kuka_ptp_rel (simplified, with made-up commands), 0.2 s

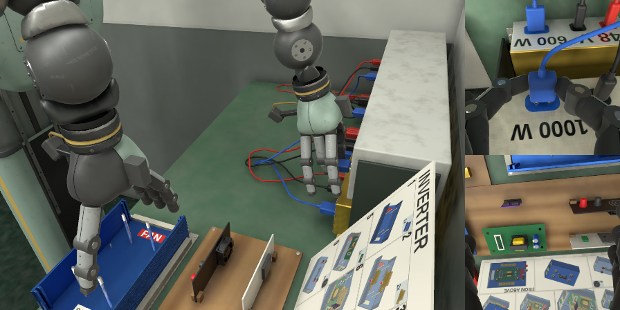R joints 124 50 -125 116 -74 15 62, 471 -282 217, 0 0 -100, 0 100 0, 126, tips 0 -75 145, 23 74 147, 0 74 147, -23 74 147. L joints 98 9 -109 71 -71 -6 57, 674 58 150, 32 7 -94, 8 99 10, 19, tips 0 19 143, 23 -77 145, 0 -17 146, -23 -77 145. Torso joints 776. Base. Camera 759 -521 567, -38 73 -57, 91 42 -7

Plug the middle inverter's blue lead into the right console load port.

R: PTP_REL {A1 -0.21, A2 -0.28, A3 -0.05, A4 -0.51, A5 0.09, A6 0.11, A7 -0.22}
L: PTP_REL {A1 -0.21, A2 -0.39, A3 -0.16, A4 -1.19, A5 0.23, A6 0.38, A7 -0.70}
L: GRIP(4.3)
SET_base({forward -0.4, left 0.0, turn_left 0.00})
